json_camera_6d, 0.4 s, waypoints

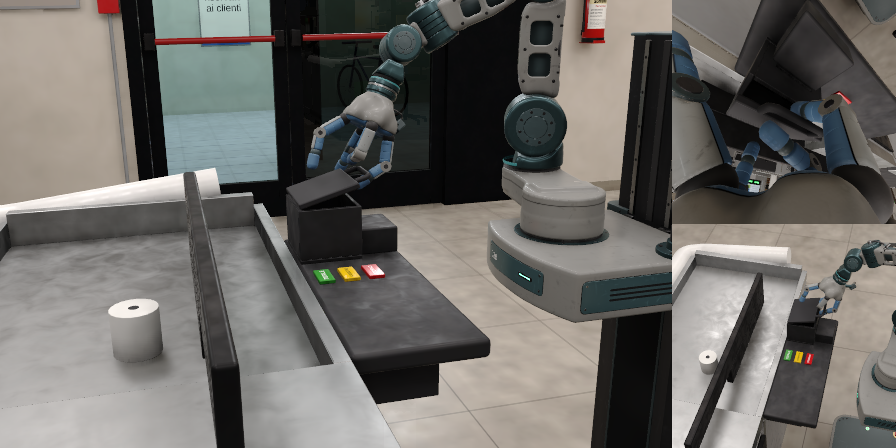R 22 -91 1299, -38 93 -1, 16 5 -99, 86, tips 0 -126 136, 25 0 157, 0 -21 117, -68 0 157. Camera 463, -2 -96 -28
{"arm": {"position": [0.022, -0.091, 1.299], "rotation": [0.912, 0.374, 0.166, 0.158, 0.053, -0.986], "gripper": 0.086, "thumb": [0.000, -0.126, 0.136], "index": [0.025, 0.000, 0.157], "middle": [0.000, -0.021, 0.117], "ring": [-0.068, 0.000, 0.157]}}

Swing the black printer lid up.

{"arm": {"position": [-0.014, -0.157, 1.268], "rotation": [0.907, 0.320, 0.273, 0.231, 0.164, -0.959], "gripper": 0.086, "thumb": [0.000, -0.127, 0.135], "index": [0.024, 0.000, 0.157], "middle": [0.000, -0.021, 0.117], "ring": [-0.068, 0.000, 0.157]}}
